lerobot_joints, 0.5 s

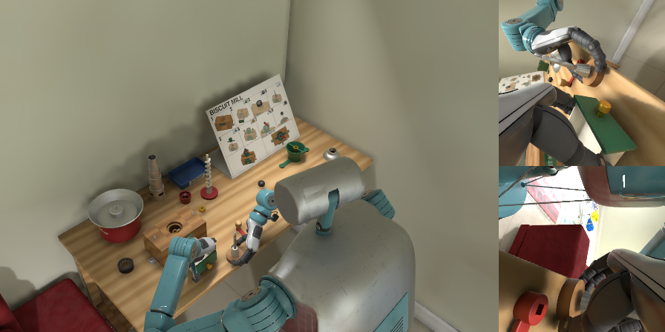R joints 54 32 -55 112 85 -63 -98, 440 7 17, 43 52 -74, -77 63 0, 52, tips 15 10 124, 21 78 126, 4 77 125. L joints 58 45 -50 120 66 -66 -39, 504 113 45, 40 0 -92, 1 100 1, 87, tips 18 3 125, 21 -103 125, 4 -95 126. Torso joints 173. Base. Camera -279 704 1290, 52 -55 -66, -71 -70 2
{"right_j1.pos": 54.0, "right_j2.pos": 32.0, "right_j3.pos": -54.8, "right_j4.pos": 112.3, "right_j5.pos": 85.4, "right_j6.pos": -62.9, "right_j7.pos": -97.9, "right_grip.pos": 54, "right_thumb_x.pos": 14.8, "right_thumb_y.pos": 9.9, "right_thumb_z.pos": 124.4, "right_index_x.pos": 20.5, "right_index_y.pos": 77.7, "right_index_z.pos": 125.6, "right_middle_x.pos": 3.7, "right_middle_y.pos": 76.6, "right_middle_z.pos": 125.0, "left_j1.pos": 58.5, "left_j2.pos": 44.6, "left_j3.pos": -49.5, "left_j4.pos": 120.3, "left_j5.pos": 66.1, "left_j6.pos": -65.6, "left_j7.pos": -39.2, "left_grip.pos": 91, "left_thumb_x.pos": 18.4, "left_thumb_y.pos": 3.2, "left_thumb_z.pos": 125.3, "left_index_x.pos": 20.9, "left_index_y.pos": -102.6, "left_index_z.pos": 125.3, "left_middle_x.pos": 4.2, "left_middle_y.pos": -95.0, "left_middle_z.pos": 126.2, "t1.pos": 172.6, "forward.pos": 0.0, "left.pos": 0.0, "turn_left.pos": 0.0}

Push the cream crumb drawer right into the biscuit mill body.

{"right_j1.pos": 54.0, "right_j2.pos": 31.9, "right_j3.pos": -54.9, "right_j4.pos": 112.2, "right_j5.pos": 85.2, "right_j6.pos": -63.0, "right_j7.pos": -97.9, "right_grip.pos": 39, "right_thumb_x.pos": 15.2, "right_thumb_y.pos": 24.0, "right_thumb_z.pos": 123.4, "right_index_x.pos": 20.6, "right_index_y.pos": 67.9, "right_index_z.pos": 124.5, "right_middle_x.pos": 4.1, "right_middle_y.pos": 71.8, "right_middle_z.pos": 124.1, "left_j1.pos": 58.5, "left_j2.pos": 44.7, "left_j3.pos": -49.4, "left_j4.pos": 120.0, "left_j5.pos": 66.2, "left_j6.pos": -65.5, "left_j7.pos": -39.6, "left_grip.pos": 74, "left_thumb_x.pos": 12.3, "left_thumb_y.pos": -9.4, "left_thumb_z.pos": 126.3, "left_index_x.pos": 21.3, "left_index_y.pos": -96.4, "left_index_z.pos": 127.3, "left_middle_x.pos": 4.0, "left_middle_y.pos": -89.4, "left_middle_z.pos": 126.0, "t1.pos": 172.6, "forward.pos": 0.1, "left.pos": 0.0, "turn_left.pos": 0.0}
